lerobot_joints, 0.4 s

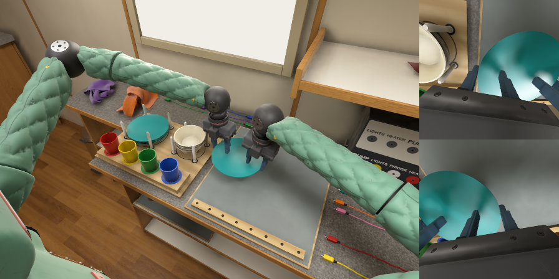R joints 101 51 -96 116 -82 85 -109, 691 -188 114, 1 8 -100, -11 -99 -8, 44. L joints 111 25 -108 106 -73 72 -110, 706 -45 113, 0 -8 -100, -10 -99 8, 45. Torso joints 509. Base. Camera 137 -334 765, 62 37 -69, 49 -87 -3
{"right_j1.pos": 101.4, "right_j2.pos": 50.9, "right_j3.pos": -95.9, "right_j4.pos": 116.3, "right_j5.pos": -81.6, "right_j6.pos": 85.2, "right_j7.pos": -108.9, "right_grip.pos": 40, "left_j1.pos": 111.1, "left_j2.pos": 25.3, "left_j3.pos": -107.8, "left_j4.pos": 106.4, "left_j5.pos": -72.9, "left_j6.pos": 72.2, "left_j7.pos": -109.9, "left_grip.pos": 41, "t1.pos": 509.3, "forward.pos": 0.0, "left.pos": 0.0, "turn_left.pos": 0.0}

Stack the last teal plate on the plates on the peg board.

{"right_j1.pos": 102.1, "right_j2.pos": 40.8, "right_j3.pos": -93.8, "right_j4.pos": 114.6, "right_j5.pos": -79.6, "right_j6.pos": 85.0, "right_j7.pos": -101.9, "right_grip.pos": 40, "left_j1.pos": 113.9, "left_j2.pos": 36.1, "left_j3.pos": -108.4, "left_j4.pos": 112.2, "left_j5.pos": -72.2, "left_j6.pos": 74.5, "left_j7.pos": -113.4, "left_grip.pos": 40, "t1.pos": 509.2, "forward.pos": 0.0, "left.pos": 0.0, "turn_left.pos": 0.0}
